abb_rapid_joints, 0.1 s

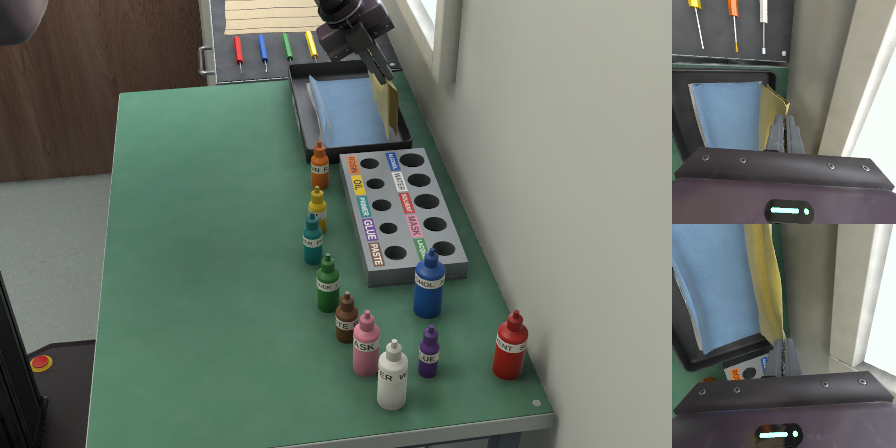R joints 91 -13 -119 57 -57 -12 73, 619 99 938, 50 0 -87, 87 0 50, 2. L joints 96 52 -120 91 -40 -15 36, 621 298 939, 50 0 -87, 87 0 50, 2. Torso joints 802. Base. Camera 383 -1126 1610, 10 78 -62, 99 -13 -1
T_ROB_R: MoveAbsJ [91.2,-12.7,-118.7,56.8,-56.6,-12.4,72.8], vmax, fine, tool0;
T_ROB_R: g_MoveTo 2.1;
T_ROB_L: MoveAbsJ [96.2,52.1,-120.5,90.9,-40.5,-14.9,36.1], vmax, fine, tool0;
T_ROB_L: g_MoveTo 2.1;
Set_torso [801.8];
Set_base [0.0,0.0,0.0];

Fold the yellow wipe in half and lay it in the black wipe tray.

T_ROB_R: MoveAbsJ [89.1,-11.9,-117.0,56.6,-56.8,-15.1,71.3], vmax, fine, tool0;
T_ROB_R: g_MoveTo 3.0;
T_ROB_L: MoveAbsJ [95.1,52.3,-120.8,91.4,-39.2,-15.9,35.8], vmax, fine, tool0;
T_ROB_L: g_MoveTo 3.0;
Set_base [-0.1,-0.1,0.0];
